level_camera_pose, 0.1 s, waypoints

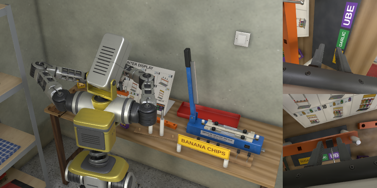R -148 1123 1813, 12 97 22, 88 0 -47, 32. L -267 1166 1757, 21 91 36, -48 42 -77, 27. Base. Camera 1294, 0 54 84, 100 0 0
R463781703512597522588500453032 L433792689521591536452542423027 B500500500

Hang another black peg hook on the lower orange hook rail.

R466771700511597523589500454032 L433783689521591535452541422027
